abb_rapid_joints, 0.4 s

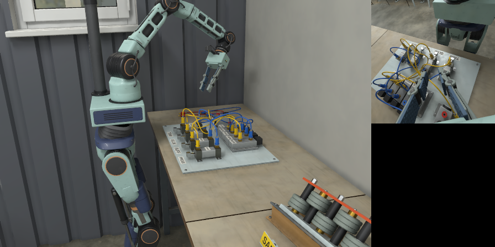R joints -37 43 -24 85 -3 93 155, 414 75 1075, -51 -45 -73, -64 77 -3, 28. Torso joints 438. Base. Camera -7 -1468 1454, 19 92 -33, 98 -21 -3
MoveAbsJ [-36.7,43.4,-23.7,85.5,-2.9,92.6,154.9], vmax, fine, tool0;
g_MoveTo 28.3;
Set_torso [438.3];
Set_base [0.0,0.0,0.0];

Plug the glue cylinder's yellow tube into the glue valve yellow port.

MoveAbsJ [-39.0,42.4,-20.0,84.6,1.1,79.4,153.0], vmax, fine, tool0;
Set_base [0.0,-0.1,0.0];
